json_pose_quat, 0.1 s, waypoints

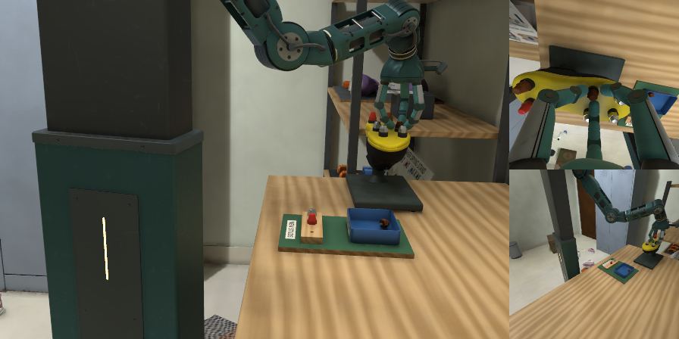R 426 -397 1006, 2 -3 -100, -99 13 -3, 23, tips 0 -20 152, 17 10 152, -17 10 153. Base. Camera -832 -432 1207, 93 28 -25, 29 -96 1
{"arm": {"position": [0.426, -0.397, 1.006], "rotation": [0.001, 0.659, -0.751, 0.020], "gripper": 0.023, "thumb": [0.000, -0.020, 0.152], "index": [0.017, 0.010, 0.152], "middle": [-0.017, 0.010, 0.153]}, "base": [0.000, 0.000, 0.000]}

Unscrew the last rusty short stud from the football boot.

{"arm": {"position": [0.427, -0.397, 1.006], "rotation": [-0.003, 0.539, -0.842, 0.024], "gripper": 0.024, "thumb": [0.000, -0.019, 0.152], "middle": [-0.018, 0.010, 0.153]}}
